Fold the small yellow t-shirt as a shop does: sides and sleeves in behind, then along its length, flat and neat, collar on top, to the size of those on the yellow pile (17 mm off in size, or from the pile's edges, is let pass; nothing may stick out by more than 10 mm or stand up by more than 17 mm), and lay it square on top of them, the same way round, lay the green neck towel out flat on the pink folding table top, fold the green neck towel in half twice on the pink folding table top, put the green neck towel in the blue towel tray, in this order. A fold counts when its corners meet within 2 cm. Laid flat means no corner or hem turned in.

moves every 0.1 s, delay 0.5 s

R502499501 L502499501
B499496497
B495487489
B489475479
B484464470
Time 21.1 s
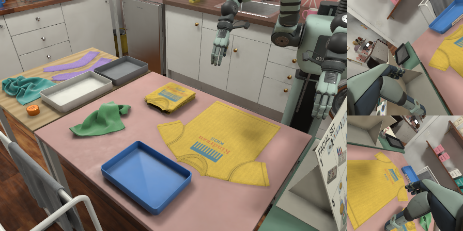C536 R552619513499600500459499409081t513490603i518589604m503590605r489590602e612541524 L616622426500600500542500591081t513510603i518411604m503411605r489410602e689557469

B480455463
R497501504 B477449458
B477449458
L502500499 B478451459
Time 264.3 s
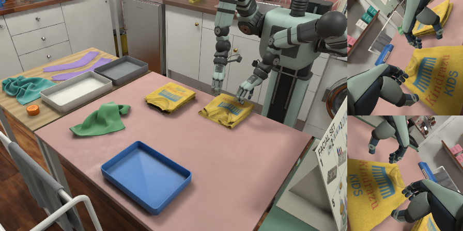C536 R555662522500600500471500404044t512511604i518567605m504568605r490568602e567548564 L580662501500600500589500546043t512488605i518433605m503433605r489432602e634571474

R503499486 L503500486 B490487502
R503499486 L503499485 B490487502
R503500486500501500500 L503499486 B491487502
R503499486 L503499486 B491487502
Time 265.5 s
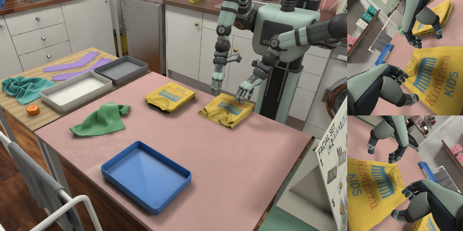C536 R555662522500600500471500404044t512511604i518567605m504568605r490568602e573550572 L580662501500600500589500547043t512488605i518433605m503433605r489432602e649575483

R502499493 L502499492e507506495 B494492501
R502499494 L502499494 B495493501
R502500494 L501499494 B496494501
R501500495 L501500495 B497495501
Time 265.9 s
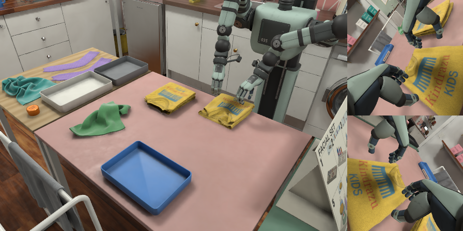C536 R555662522500600500471500404044t512511604i518567605m504568605r490568602e574552575 L580662501500600500589500546043t512488605i518433605m503433605r489432602e652576486

R501499497 L501500497 B497497501
R501499498 L501500498 B498497501
R501499499
B499499500
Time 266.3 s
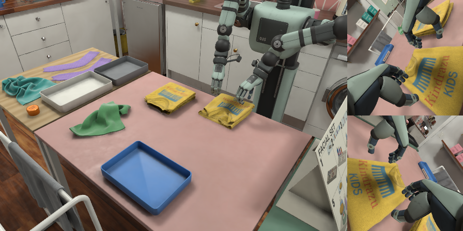C536 R555662522500600500471500404044t512511604i518567605m504568605r490568602e574553577 L580662501500600500589500546043t512488605i518433605m503433605r489432602e655577488

hold
L501499501
hold
hold
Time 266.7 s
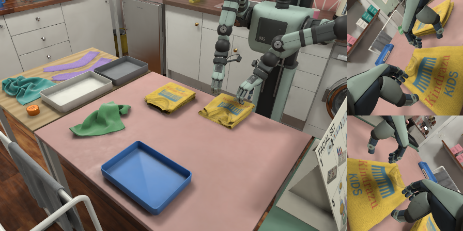C536 R555662522500600500472500404044t512511604i518567605m504568605r490568602e574553578 L581662501500600500589500547043t512488605i518433605m503433605r489432602e656578489

hold
B497497500
B490489502
B480478504
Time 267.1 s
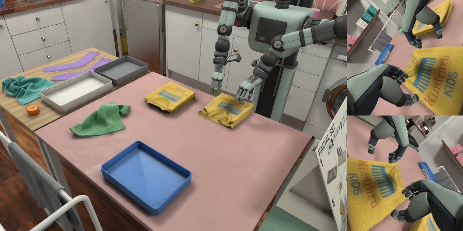C536 R555662522500600500472500404044t512511604i518567605m504568605r490568602e574553578 L581662501500600500589500546043t512488605i518433605m503433605r489432602e656578490

B471468505
B465461505
B461458506
B461457506
B464461506
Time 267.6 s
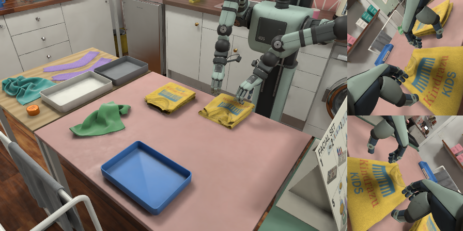C536 R555663525500600501472501404044t512511604i518567605m504568605r490568602e573553584 L581663504500600501588499547043t512488605i518433605m503433605r489432602e656578496

B470468505
B478476504
B488486502
hold
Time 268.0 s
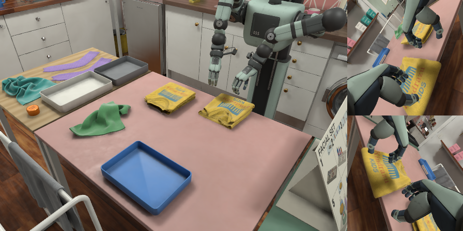C536 R553662549500600500474500404044t512511604i518567605m504568605r490568602e571553607 L580662528500600500588500548043t512488605i518433605m503433605r489432602e655578521

hold
hold
hold
hold
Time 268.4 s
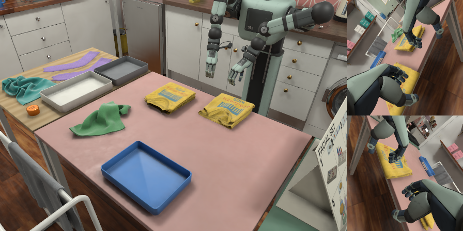C536 R552662564500600500475500403044t512511604i518567605m504568605r490568602e570553620 L579662544500600500587500549043t512488605i518433605m503433605r489432602e655578534

hold
hold
hold
hold
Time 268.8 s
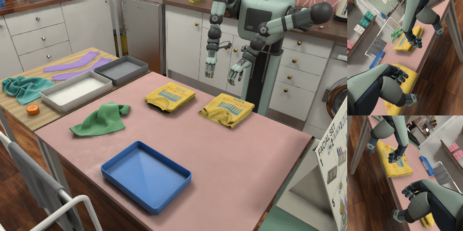C536 R552663564500600500475500403044t512511604i518567605m504568605r490568602e569553621 L579663544500600501587499550043t512488605i518433605m503433605r489432602e654578535

hold
R503499501497501501500 L503499501498500502500
R506499500494501502500e496501500 L505499499497500505500m500499500
R508500498493501502500e493503500 L506500498496500507500
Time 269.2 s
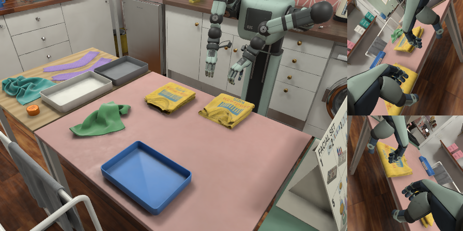C536 R552662565500600500475500403044t512511604i518567605m504568605r490568602e569553621 L579662545500600500587500550043t512488605i518433605m503433605r489432602e654578536

R508501497493502502500e494504498 L507500498496500507500
R508501498492502502500e493505497 L508500497496499507500
R509501498490502503500i500501500r500501500e490507497 L508501497496499508500t500501500i500499500r500499500
R509502498490502503500e490510495 L508502498495500509500
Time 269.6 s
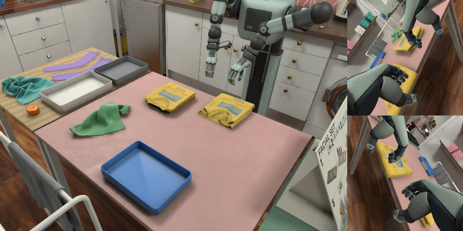C536 R553662565500600499475498403044t512511604i518567605m504568605r490568602e570553621 L579663545499600499587501550043t512488605i518433605m503433605r489432602e655578535

R509502497490502503500e491512493 L508502498494500510500
R510503496490502503500e491514490 L508503497494500510500
R510504496489502504500t500499500m500501500e492518488 L509504496495500510500
R510504496489502504500e493522486 L509504497495500510500
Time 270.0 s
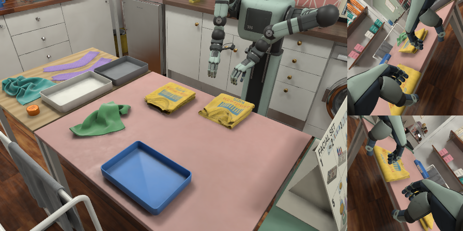C536 R556663563496599487473487405044t512511604i518567605m504568605r490568602e567554621 L582663543489599493586513550044t512489605i518433605m503432605r489432602e661581533

R510505496489502504500e493525484 L509504497494500510500
R510505496488501504500e495531481 L509504496494500511500
R510506496488501505500e492540481 L509505494494500511500e520542504
R510506495488500505500e480554484 L508505494493500511500
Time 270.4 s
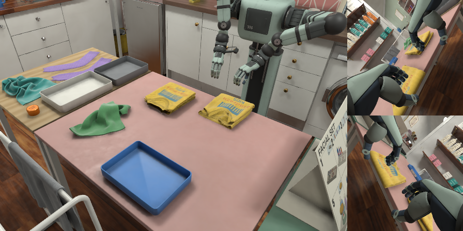C536 R560664561491596473471471409045t512511604i518568605m504568605r490569602e563558618 L585664541475596485583529548045t512489605i518432605m503432605r489431602e672589530

R511505494488500504500e460573495 L508505494493500511500
R509507495488500504500e449587510 L508506494493500512500
R505509497488500505500e464576516 L507508495493500512500
R504510497488501505500e488548508 L507509495493500512500
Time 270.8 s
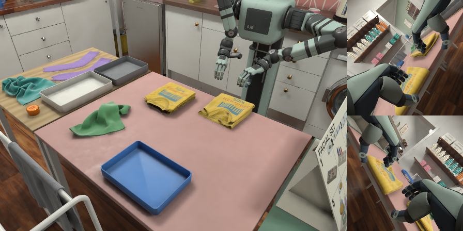C536 R564666558485589457471454416046t512510604i518568605m504569605r490569602e561569611 L589666539461589478577545545045t512489605i518432605m503432605r489431602e685604530

R508510496488501505500e505526498 L509509494493500512500e501523505
R509511496488500505500e513516492 L509510494494500511500e501521506
R508511496488500504500e517511490 L507510495494500510500e501521507
R507511496489500503500e519509489 L506510495494500510500e501521508
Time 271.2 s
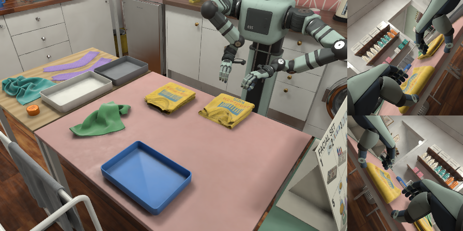C536 R569669554480578441474437427046t512510604i518568605m504569605r490569602e542606612 L593669534446578468567563540045t512489605i518432605m503432605r489431602e690620533

R505510496490500503500e519509490 L506510495495500510500e501521509
R505509495490500503500 L505509495495500509500e501520509
R504509494491500503500 L504509494495500509500e500520510
R502509494492500503500 L502508493495500508500e497518509
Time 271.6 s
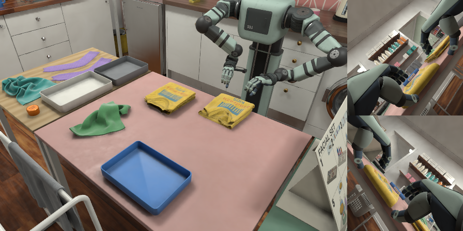C536 R572673551474564428479423439046t512510604i518568605m504569605r490569602e546616610 L597673531434564461555577533045t512489605i518432605m503432605r489431602e691630536

R501508493492500503500 L501508492495500507500e495517508
R500507493493500503500 L500507493496500507500e494516507
R499506494494500502500 L500505493497499506500e494514507
R500503497496500501500 L500503496
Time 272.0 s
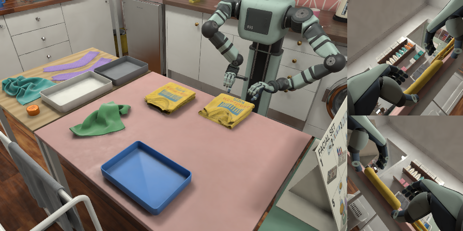C536 R575677548471551419483414452046t512510604i518568605m504569605r490569602e554621606 L599677528426551456544586526045t512489605i518432605m503432605r489431602e691639540

L500501500499500501500
hold
hold
hold
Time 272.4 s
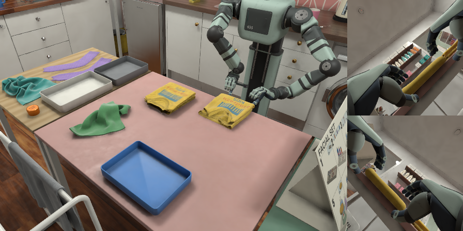C536 R575680545469541414486409461046t512510604i518568605m504569605r490569602e559625605 L599680525421540454535591520045t512489605i518432605m503432605r489431602e690644543

hold
R499499502
R498499502 L499498502
R498499502
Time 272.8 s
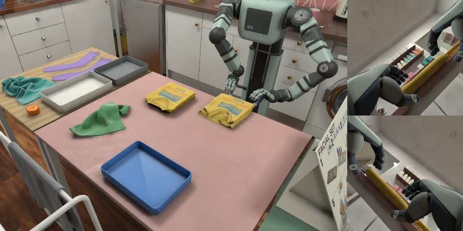C536 R575681544469538413487407465046t512510604i518568605m504569605r490569602e561627604 L599681524420537453532593519045t512489605i518432605m503432605r489431602e689646544

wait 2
R498500498498500501500i500501500r500501500 L497499498499500502500t500501500i500499500m500499500r500499500
R495499494496500501500t500499500 L494499494498500503500e495508504
R493499492496500501500 L493500491498500503500e496510506
R492499491496500502500 L492499490498500504500e495511506
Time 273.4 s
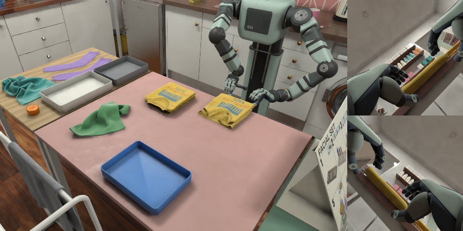C536 R574681544469538413487407465046t512510604i518568605m504569605r490569602e561627605 L599681524420537453532593519045t512489605i518432605m503432605r489431602e689646544

R491500491496500502500 L491499491498500504500e494511507
R491500491496500501500t500501500r500499500 L492500491498500503500e494511507
R492501492 L493501492498500502500e494508506
R494501494499500500500 L494501493e494507504
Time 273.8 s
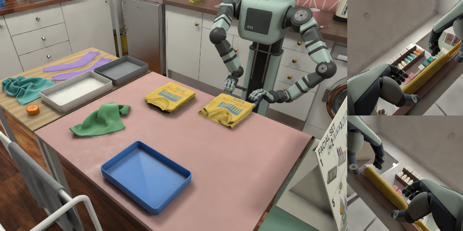C536 R573681542468534411488406468047t512510604i518569605m504569605r489570602e563627604 L597681522419534452529594517046t512490605i518431605m503431605r489431602e687649545

R497500497
R499500500 L499499500
hold
hold
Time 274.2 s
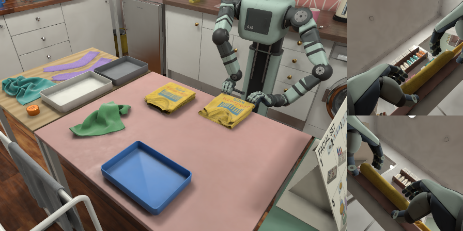C536 R569681537468528410490404473047t512510604i518569605m504569605r489569602e567628603 L594681517417528452525596514047t512490605i518431605m503431605r489431602e685653548

Rt500502500i500498500m500498500r500498500 Lt501498500i500502500m500502500r500502500
Rt500503500m500499500 Lt501497500m500501500r500503500
Rt501511499i500494499m500497499 Lt501489499i500506500m500503500
Rt500501500i500499500m499500500 Lt500499500i500501500m501500500
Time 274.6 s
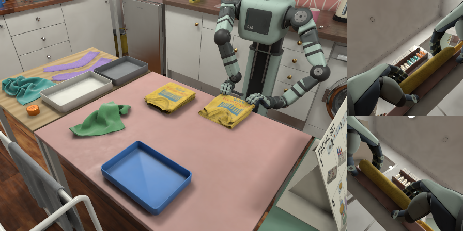C536 R568681535468528409490404474046t512510604i518569605m504569605r490569602e568628603 L592681515417528451524596514047t512490605i518431605m503431605r489430602e684654548

Rt500507500i500496500m500497500r500496500 Lt500493499i500505500m500503500r500504500e501503503
Rt500498501i500499501m500499501r500499500 Lt500501500i500501500m500501500r500502500
Ri500499500m500499500r500497500 Lt500499500r500503500
Rt500498500m500498500r500499500 Lt500502500m500502500r500501500
Rt500501500i500497500r500498500 Lt500500501i500502500r500502500
Rt500501500i500499500r500497500 Lt500499500i500503500m500505500r500503500e502504504
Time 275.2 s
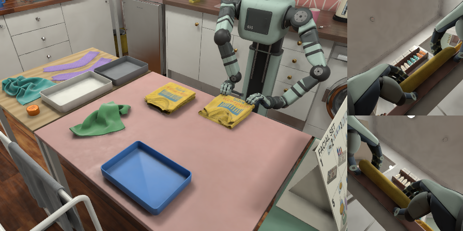C536 R568681535468528409490404474038t513516604i518565605m503567605r490567602e568628603 L592681515417528451524596514038t513484604i518435605m504433605r489433602e685654549

Rt500506499i500496499r500495500 Lt500495500m500501500r500505500
Rt500501500i500499500m500499500r500499500 L500500502500500500500t500499500i500501500m500501500r500501500
Rt500502500i500498500r500498500 Lt500497500i500501500m500501500r500501500
R500500501t500507499i500495500m500497500r500496500 Lt500492498i500505499m500503499r500504500
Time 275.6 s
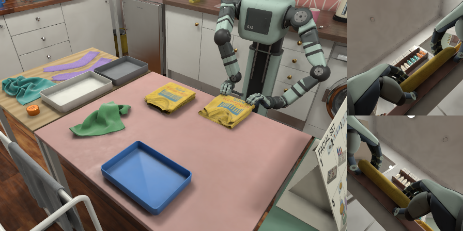C536 R568681535468528409490404474037t513515604i518564605m504565605r490564602e568628603 L592681516417528451524596514036t513484604i518436605m503435605r489436603e685654549

Rt500502500i500498500r500498500 L500499501t500498500i500503500m500503500r500502500e501503502
Rm500499500r500498500 Lt500497500i500501500m500501500r500503500e502503503
Rt500507498i500496499m500497499r500497500 Lt501491498i500504499m500503500r500503500
Rt501516496i500491498m500495499 Lt502482495i499510498m500505499r500504500
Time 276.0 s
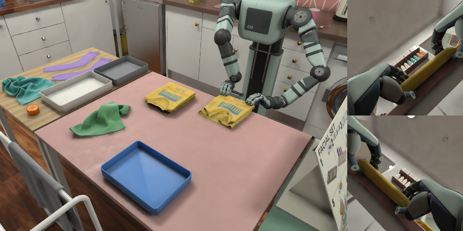C536 R568681536468528409490404474031t513519604i518561605m504564605r490561602e568628603 L592681516417528451524596514031t513481604i518439605m503437605r489439603e686655550

Rt502518495i500489498m500494499r500497500 Lt501485495i499509498
Rt502515495i499490498m500494499r500497500 Lt501487495i499509498m500505499r500503499
Rt501511496i499492498m500495499r500496500 L500499501t500492497m500504499r500503499
Rt501511496i499491497m500496499r500496500 Lt501490497i500508498m500504499r500503500
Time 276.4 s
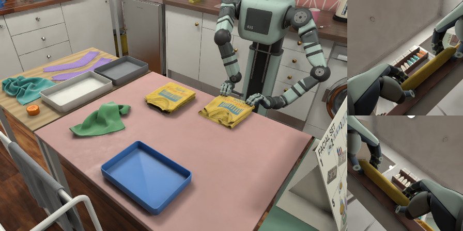C536 R568681535468528409490404474026t513521604i518559605m504561605r490558602e568629603 L592681516417528451524596514024t513478604i518442605m503440605r489442603e686656551

Ri500490497m500496499r500496500 Lt501489496i500509498m500504499r500503500
Rt501512495 Lt501488495i500509497m500504499r500503500
R499500501t501513495i500489497m500496500r500497499 Lt501488495i500510497m500505499r500503500
Rm500496499 Lt501487495i500511497r500503500
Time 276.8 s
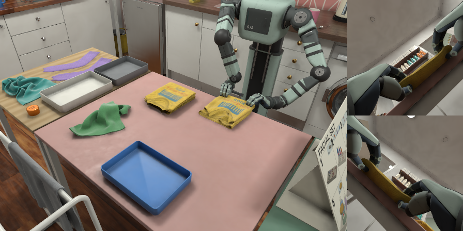C536 R568681535468528409490404474007t514534601i517552604m504555604r490555602e568629603 L592681516417528451524596514006t514465601i517448604m503445604r489446602e686656551

Ri499488496r500497499
Rt502514494i499487496m500495499r500497500 L500500501t501486494m500505498r500503500
Li499512496
Rt502515494r500497500 Lt501485494r500503499
Rt502516493i500487495m500495498r500497499 Lm501505499
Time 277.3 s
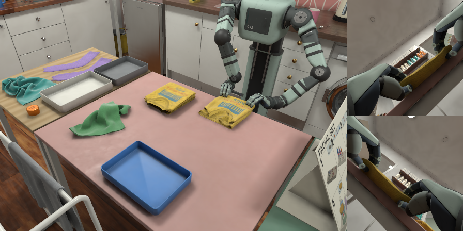C536 R568682535468528409490404474005t513534602i518551605m503552604r489551602e569629603 L592681515417528451524596514004t514465602i517449604m503448604r489449603e686656551

Rr500497499 Lm501506498
Rt502517493i500486495r500497499 Li500513495
Lt501484493r501502500
hold
